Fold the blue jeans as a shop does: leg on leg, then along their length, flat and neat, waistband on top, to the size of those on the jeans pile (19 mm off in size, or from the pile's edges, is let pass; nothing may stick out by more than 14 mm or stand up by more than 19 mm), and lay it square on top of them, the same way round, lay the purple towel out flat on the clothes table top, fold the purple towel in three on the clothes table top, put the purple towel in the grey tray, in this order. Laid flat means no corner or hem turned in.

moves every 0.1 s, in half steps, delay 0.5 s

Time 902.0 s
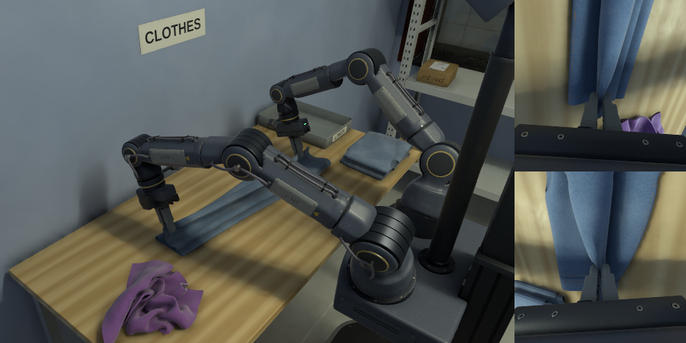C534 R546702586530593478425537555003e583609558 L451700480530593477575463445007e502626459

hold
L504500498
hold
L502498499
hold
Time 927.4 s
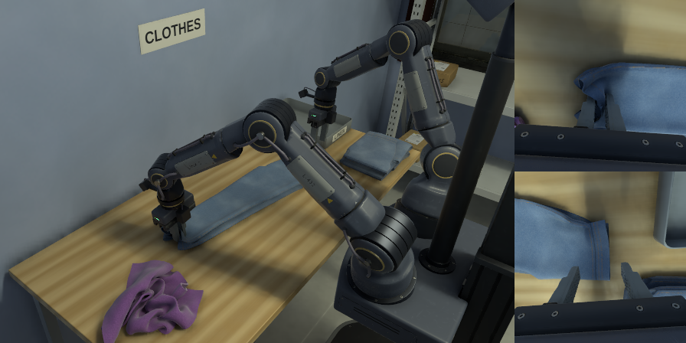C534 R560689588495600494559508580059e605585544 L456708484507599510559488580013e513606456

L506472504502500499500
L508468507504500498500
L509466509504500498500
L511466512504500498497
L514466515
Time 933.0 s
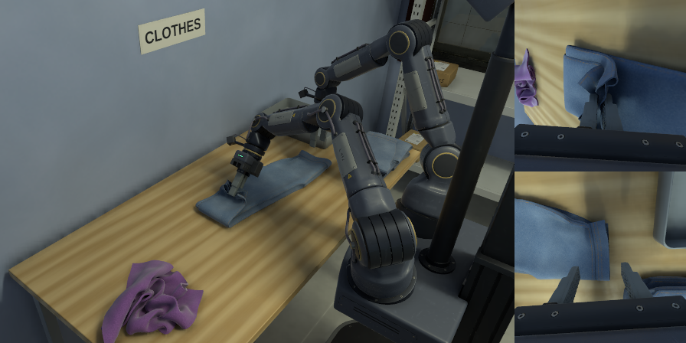C534 R560690588495600493559508580059e605585544 L491703526460574446544567560007e558622505

L496492493
L496494493500500500497
hold
hold
L501496497501500502509
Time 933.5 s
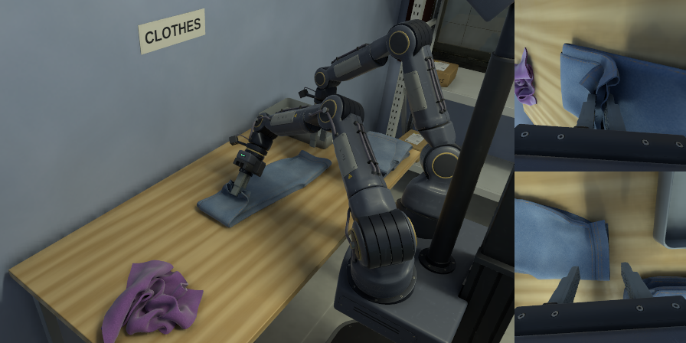C534 R560690588495600493559508580059e605585544 L492703527460574446544567560019e559623505

L504498503502500499500
L508498507
L510500511504500498500
L513500511
L513498511504500498500
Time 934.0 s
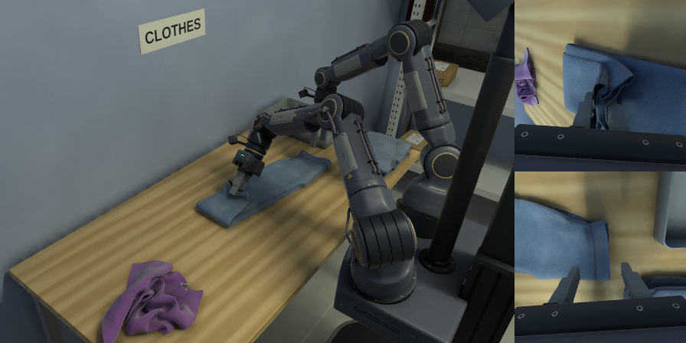C534 R560690588495600493559508580059e605585544 L491703526460574446544567559020e559622505

L513498511503500496500
L512498514504500498500
L512500514504500498500
L514500513504500495500
L514500513
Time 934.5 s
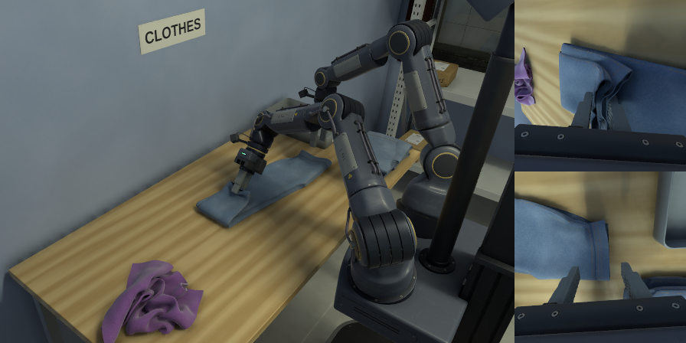C534 R560690588495600493559508580059e605585544 L493702529461575447545566561022e559622505

L512498514504500498500
L514498513505500497500
L514498515505500497500
L512498514505500497500
L512496514508500494500
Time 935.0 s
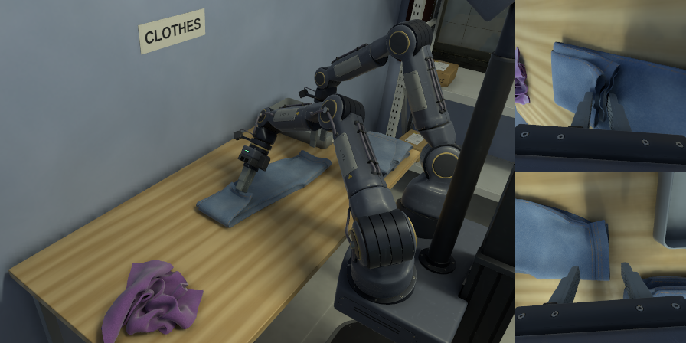C534 R560690588495600493559508580059e605585544 L497702533463578450547563563022e560623505

L512492514510500493500
L514482513513500491500
L514470513514500488500
L510462511516500487500
L507464505516500487500
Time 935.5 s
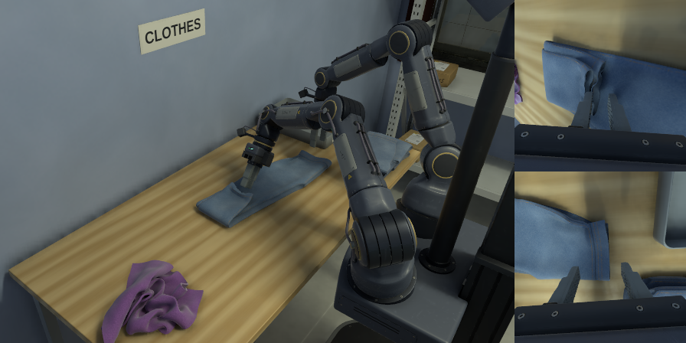C534 R560690588495600493559508580059e605585544 L500702538465581453548559565022e560623505

L500462491516500487500
L491464478517500489500
L482462460517500489500
L475462448514500488500
L468462438514500488500
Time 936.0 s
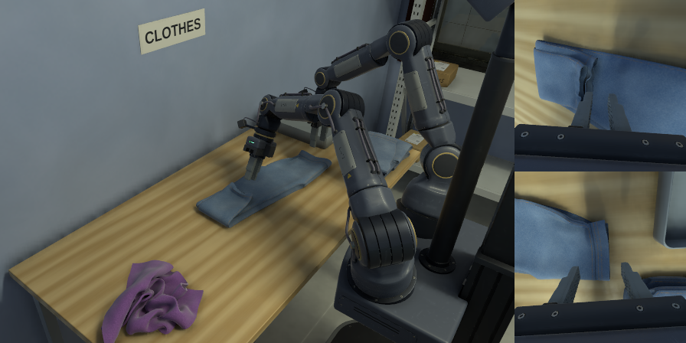C534 R560690588495600493559508580059e605585544 L503697542472589463553546571022e558616501

L464462431514500488500e475450439
L463464429514500488500
L464468431515500490500
L467472436513500491500
L469474440511500490500
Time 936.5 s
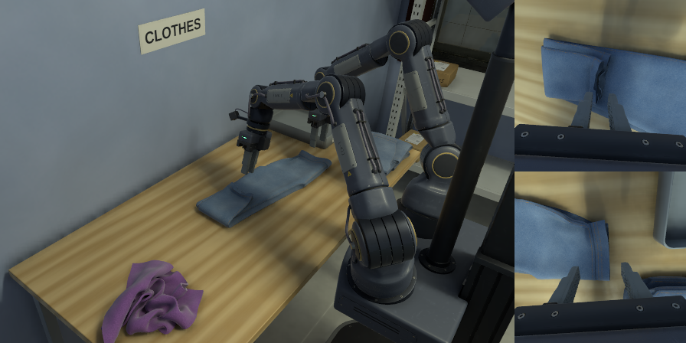C534 R560690588495600493559508580059e605585544 L500687535482596476557530577022e553602490

L471476448508500494500
L473478451506498495500
L473482453
L473484453504500498500
L476484458504500498500
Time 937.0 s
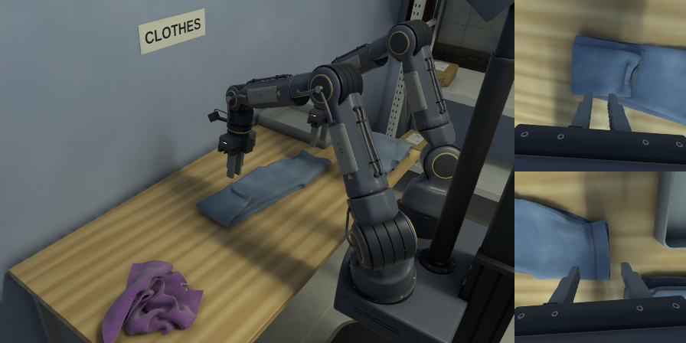C534 R560690588495600493559508580059e605585544 L491679517492599490559513579022e547590472

L477484460504500498500
L478486462504500498500
L479490464504500498500
L480492465
L482492469501500497500
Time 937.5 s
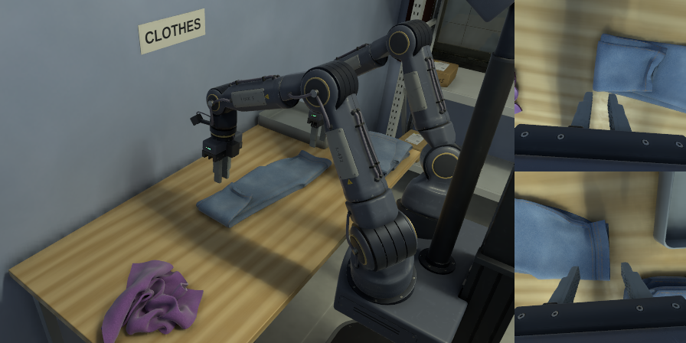C534 R560690588495600493559508580059e605585544 L483674504497600496559506580022e542586461

L484492472501500497500
L485492476504500498500
L492494484
L499498494
hold
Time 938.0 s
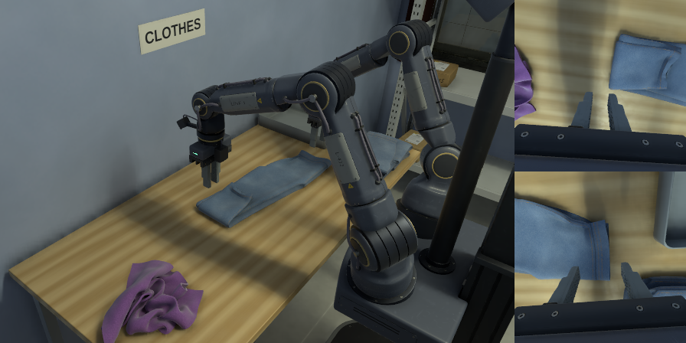C534 R560690588495600494559508580059e605585544 L477671495499600499560502580022e539585454

hold
hold
hold
L502498499
L503498501
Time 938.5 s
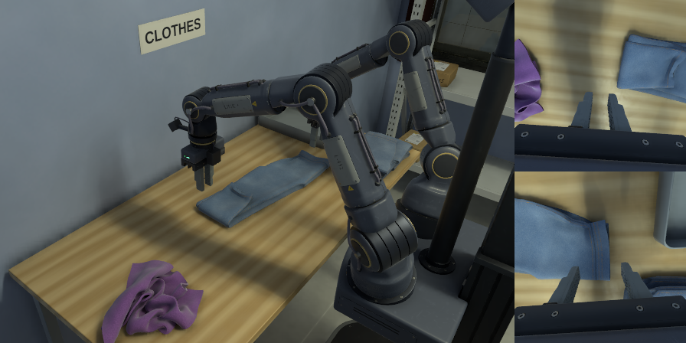C534 R560690588495600494559508580059e605585544 L474670490500600500560500580022e537585451

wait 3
R499506498500502500500
R496514497500502500497
R494522496500502500500
R493526495500502500500
R495528494
R495530496500502500500
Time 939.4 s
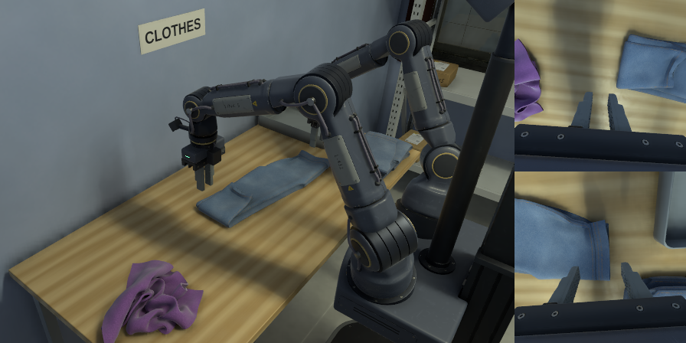C534 R560690588495600494559508580059e605585544 L474670490500600500560500580022e537585451

R496532497500504500496
R499532498
R502530499
R502528499
R501522497
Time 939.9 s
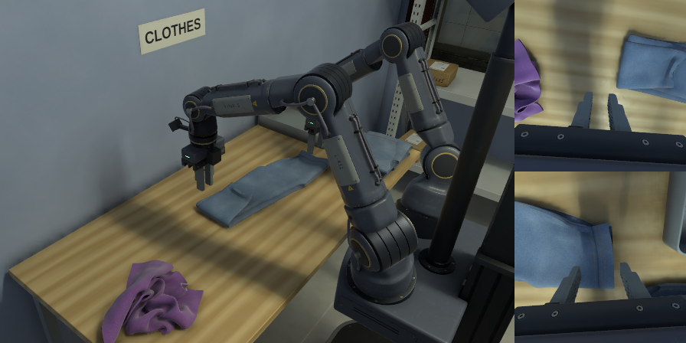C534 R558696587495600493561508579056e601588545 L474670490500600500560500580022e537585451

R501518497
hold
R502502499
hold
hold
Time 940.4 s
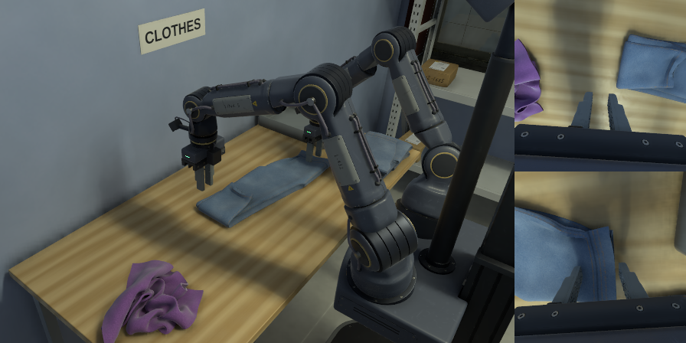C534 R558705587495600493562508578052e597591548 L474670490500600500560500580022e538585451

R502500499
R502502499
R502504499
hold
R501502497
R501504497
R501504497
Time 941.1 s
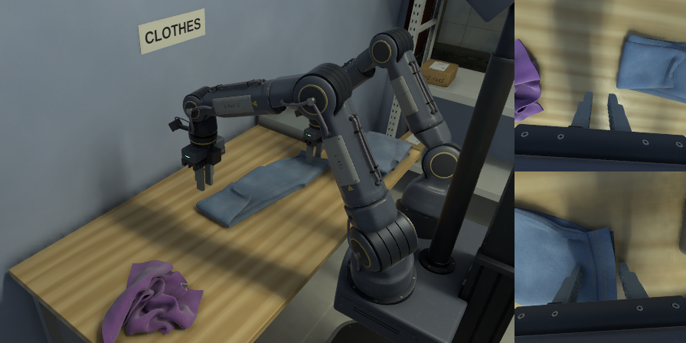C534 R558707587495600493562508578052e596592549 L474670490500600500560500580022e538585451

R502504499
hold
hold
hold
hold
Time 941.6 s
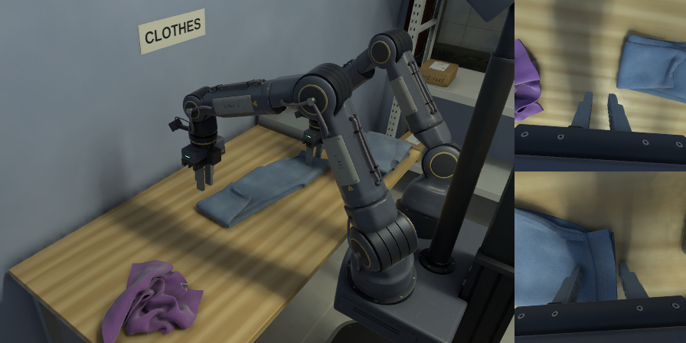C534 R558708587495600493562508578052e596593549 L474670490500600500560500580022e537585451

hold
R501502497
R501502497502500499497
R501502497502500499496
hold
R502504499499500498497
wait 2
R503502501502500499497
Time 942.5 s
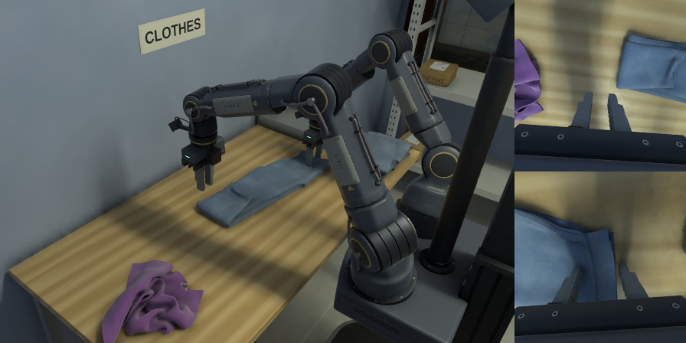C534 R558708587495600494562508578052e595593549 L474670490500600500560500580022e537585451

R502502499
R501504497500500500497
R500504496
R500502496498498501497
R499502494
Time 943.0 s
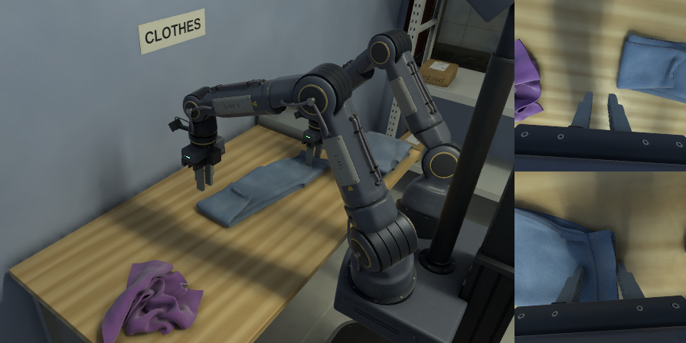C534 R557708587495600493562509578046e595593549 L474670490500600500559500580022e537585451

R499504494498500501497
R499504494499500503500
R499502494497500504497
R498502492496500502500
R497502495496500502497
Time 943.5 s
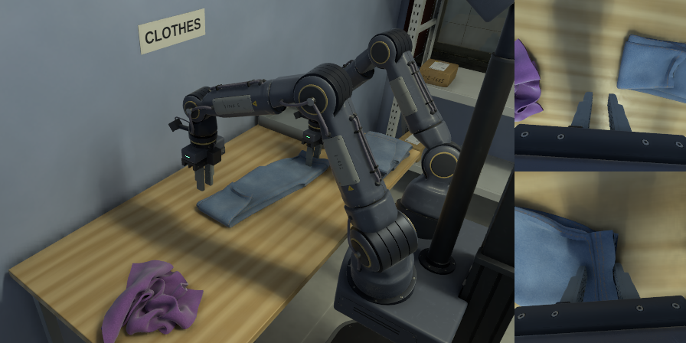C534 R557708586494600492561510578038e595593550 L474670490500600500560500580022e537585452

R496502493496500502500
R496502493496500502497
R495504491495500503500
R498502492496500505497
hold
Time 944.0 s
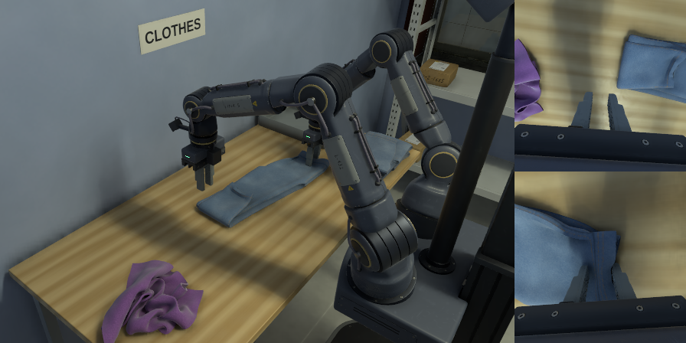C534 R556708585492599490561513578032e596593551 L474670490500600500560500580022e537585451

R498502492496500502497
hold
R500502496498500501497
hold
R501502497500500500497
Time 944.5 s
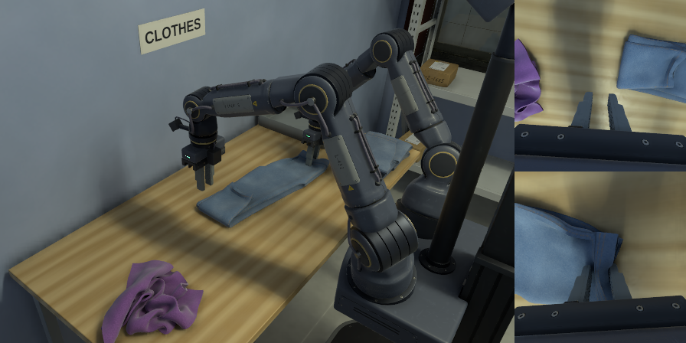C534 R556708584490599487561517577025e598593552 L474669490500600500560500580022e537585452

hold
hold
hold
hold
R501500497500498500500 L497498486
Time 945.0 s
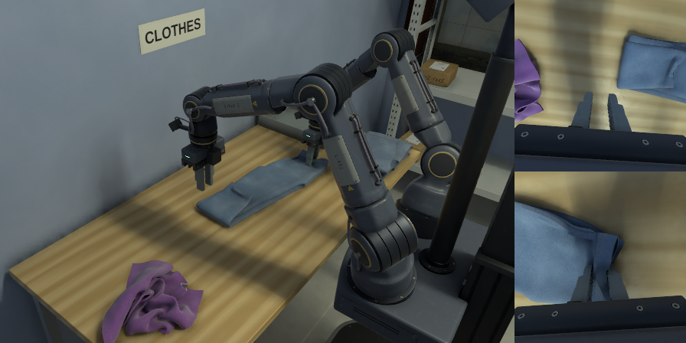C534 R555708584489598485561519577020e598594553 L474670490500600500559500580022e537585451

R501494497498498501500 L493498474
R501488497498500501497 L492500466
R501482497498500501496 L491500462
R499474498496500502508 L491498455
R498470496496500505497 L489498452
R497466495496500505500 L486498451
R496464493495500503500 L486498446
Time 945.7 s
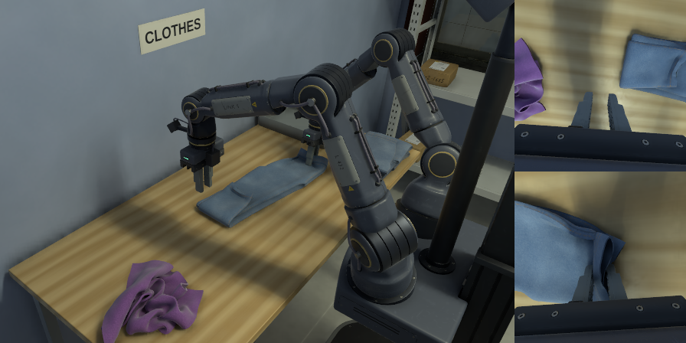C534 R555708583489598484560520577017e598593553 L473669487500600500559500580022e537584450

R493462490495500503508 L484498443e495498487
R492460488496500505500 L483500441
R491460487496500505500 L484500443
R495476491 L492498463
R500492496498500501500 L498498488
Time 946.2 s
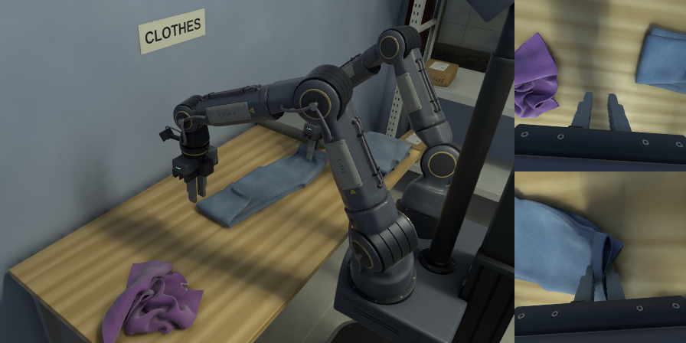C534 R555701583486597481560524576015e602591552 L470669476500600500560500580022e537583444

hold
L502498499
hold
hold
R502498499
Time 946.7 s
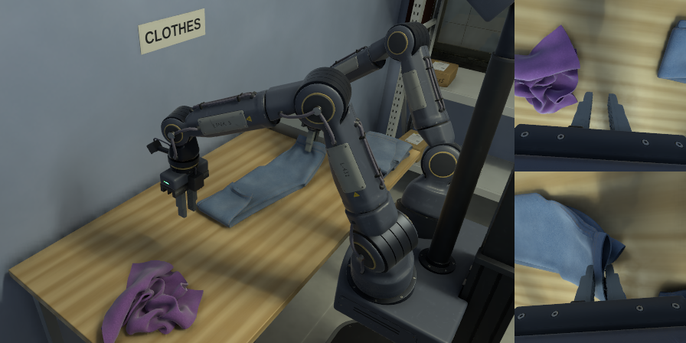C534 R552692580483596477559528575014e606588550 L466670462500600501559499580022e536583439

R502496499500500500497 L502498495
R502492499498500501496 L498500483
R500492500499502503508 L493500472
R499492498499502503497 L492498466
R499490494498500501500 L491498462
R496482493 L489498456
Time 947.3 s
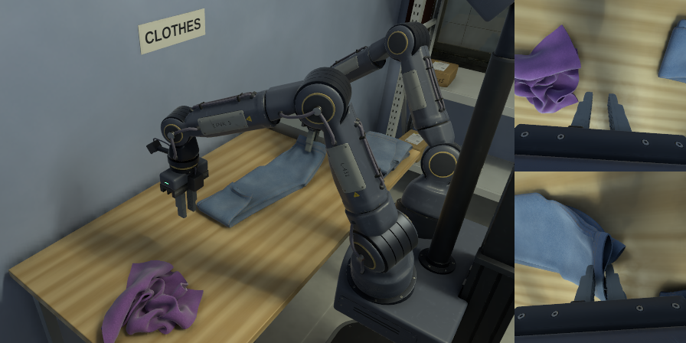C534 R552692580483596477559529575014e606588550 L466669462500600500560500580022e536583439

R491474487496500502508 L488498455
R485464480494500505500 L486498451
R483458475497500504500 L488498450
R478454471505500497500 L487500448
R475456465510500493500 L488500450
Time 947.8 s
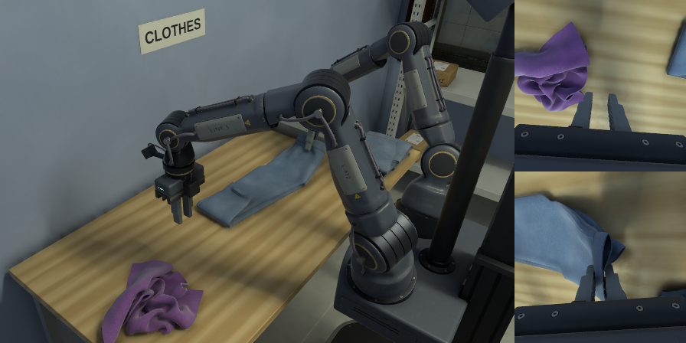C534 R552691580482595476559530575013e607587550 L464669455500600500560500580022e535583437

R472460463511500490500 L487498453
R468460460511500490500 L488498455
R465462457513500491500 L491500460
R462464452513500491500 L492500463
R461468450512500492500 L493498470
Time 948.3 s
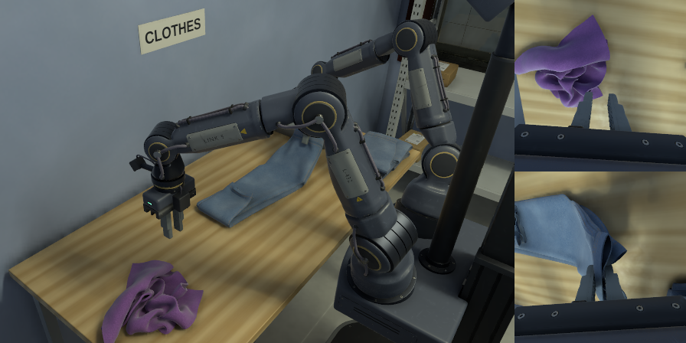C534 R548681574481595475559532574012e610584546 L460669442500600500560500580022e533583432

R461472450512500492500 L496498479
R459476447513500491500
R458480445512500489500
R458484445512500489500
R456488444513500491500
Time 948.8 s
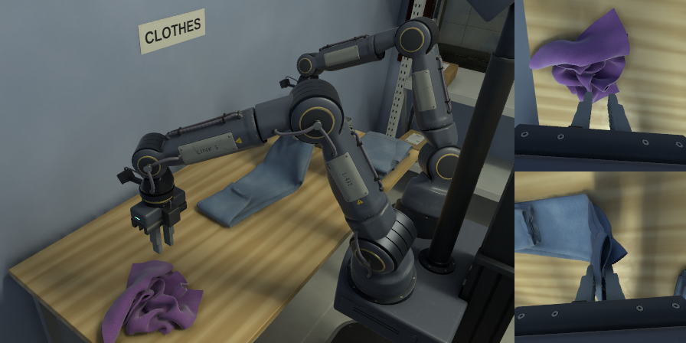C534 R538671563489598486561518577012e607581536 L457670431500600500559499580022e531585429

R456494444512500492500e450518451
R456498446512500492500
R456502444513500491500
R458506445513500491500
R459512447512500492500
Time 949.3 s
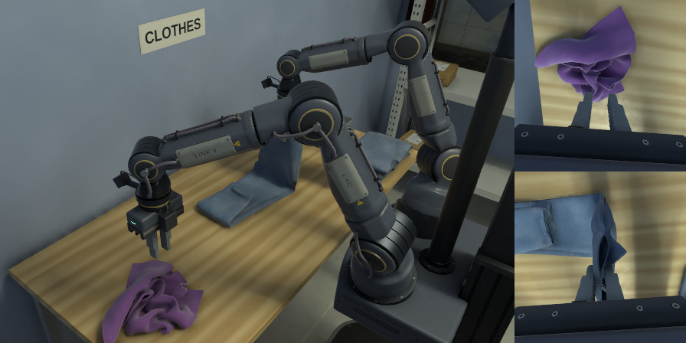C534 R527665549499600497562503578012e598582526 L456670428500600500559500580022e531585429

R461516450512502492500
R461520450513502491500
R465524453512500492500
R467526458512500492500
R471528461512500492500
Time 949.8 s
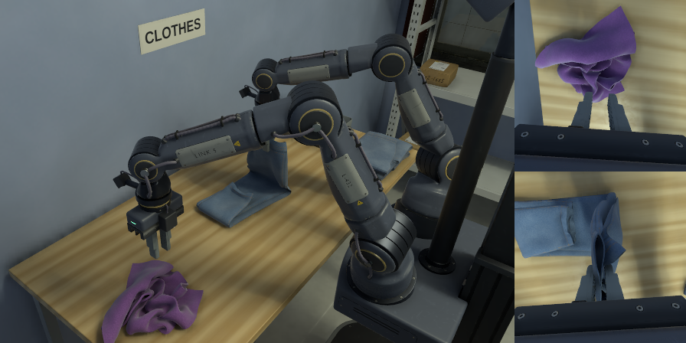C534 R515666533507599510562488578012e585588513 L456670428500600500560500580022e531585429

R472532463512500492500
R475534468510500493500
R479536473510500493500
R484532477510500493500
R485534479509500495500
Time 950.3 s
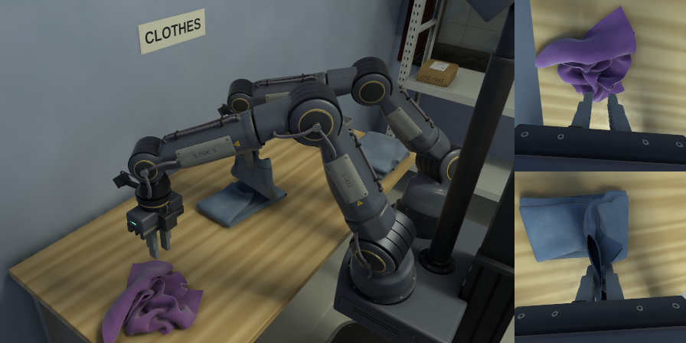C534 R504671521515597520561474575012e572600503 L456670428500600500560500580022e531585429

R486532482505500497500
R490530485
R494528488
R495528489
R495524491
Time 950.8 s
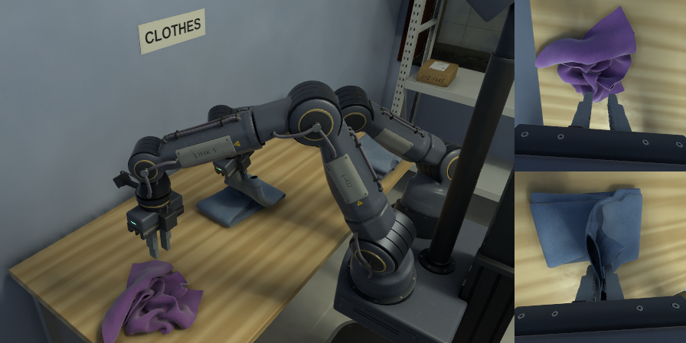C534 R497681512523593530559462572012e562616496 L456670428500600500560500580022e531585429

R496522493
R498518496
R501518497
R501512497
hold
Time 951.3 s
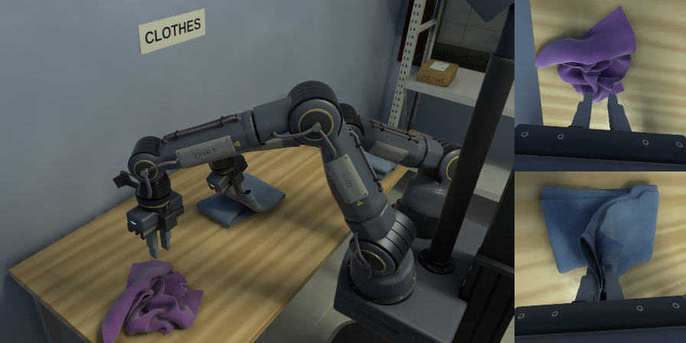C534 R494689508524592532558460571012e558626494 L456670428500600500560500580022e531585429

R503498501
hold
hold
R503498501502500499500
hold
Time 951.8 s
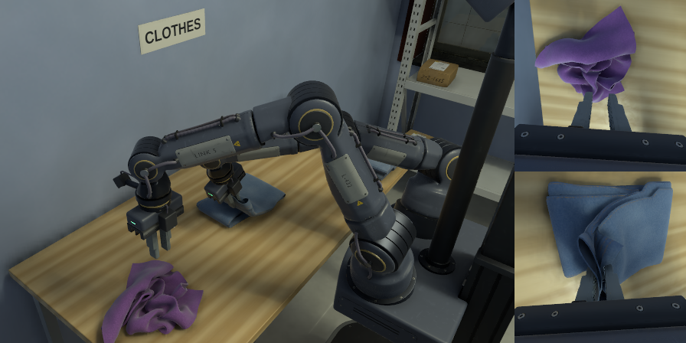C534 R493695507524592532558460571012e556630494 L456670428500600500560500580022e531585429

L503496501
hold
hold
L503498501
hold
hold
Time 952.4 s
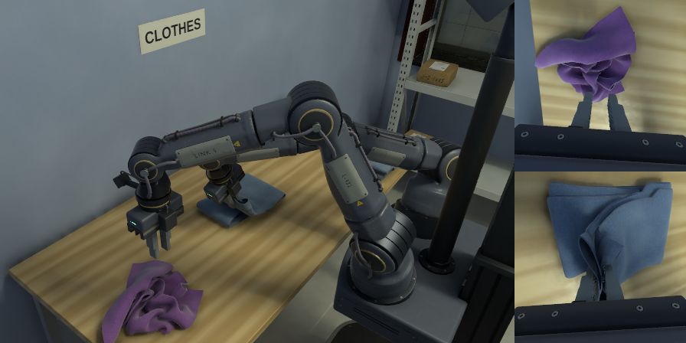C534 R493695507524591533558459571012e556630494 L456670428500600500559500580022e531585429

R504504500
R504510498
R504516498
R502518499
R504516498
R504512498499500503506
R503506496
R501500497498500501512
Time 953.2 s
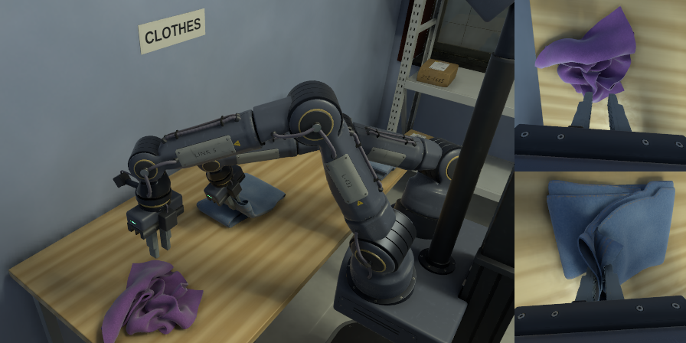C534 R493696506525591533558459571012e556631493 L456669428500600500560500580022e531585429

R501498497498500501500 L503498501
R502498499496500502500
R500496496
R498496496497500504500
R497500495496500505500
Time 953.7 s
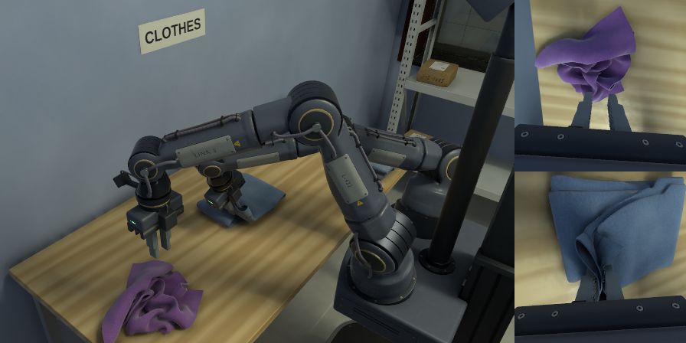C534 R493700506524592532558460571012e556631493 L456669428500600500560500580022e531585429

R499498494496500505500
R498498492495500503500
R496498493495500503500
R496500493496500505500
R495500491496500505500
